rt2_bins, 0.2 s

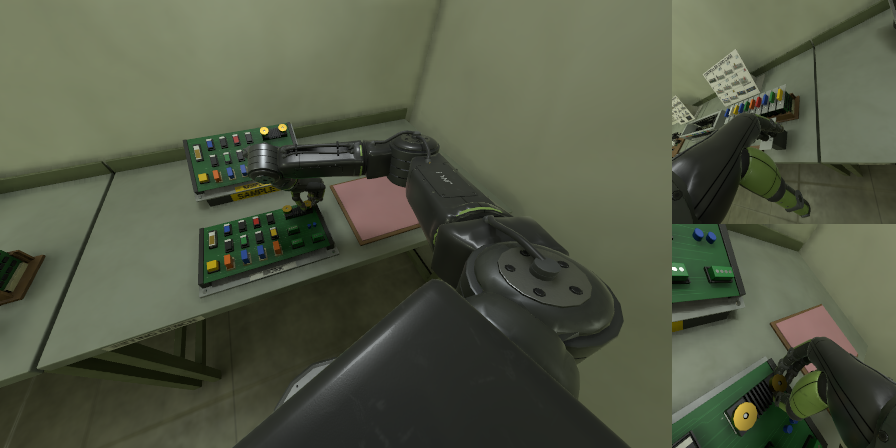R 504 -254 52, -1 1 -100, 17 -99 -1, 15, tips 12 30 124, 25 62 125, 6 59 124, -10 43 56, -22 42 51. L 437 380 262, -1 -1 -100, -98 -20 1, 96, tips 15 12 123, 21 -106 124, 4 -106 125, -13 -107 122, -28 -104 102. Base. Head -36 51. Camera 83 -44 522, 51 -38 -77, -59 -80 0

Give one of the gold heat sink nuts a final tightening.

0 128 128 128 128 128 128 254 126 121 132 129 132 130 128 130 129 128 128 128 128 128 128 128 128 128 128 128 128 0 128 128 128 128 128 128 128 128 128 128 128 128 128 128 128 128 128 128 128 128
